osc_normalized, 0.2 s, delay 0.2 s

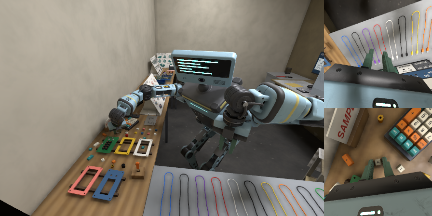R 678 -280 15, -3 -46 -89, -100 7 0, 26. L 433 383 252, -1 0 -100, -34 94 0, 26. Base. Camera 862 610 645, -47 -75 -46, -84 54 -1

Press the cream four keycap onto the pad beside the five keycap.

[0.000, 0.000, 0.000, 0.000, 0.000, 0.000, 1.00, 0.000, 0.000, 0.000, 0.000, 0.000, 0.000, 0.53, 0.000, 0.000, 0.000]
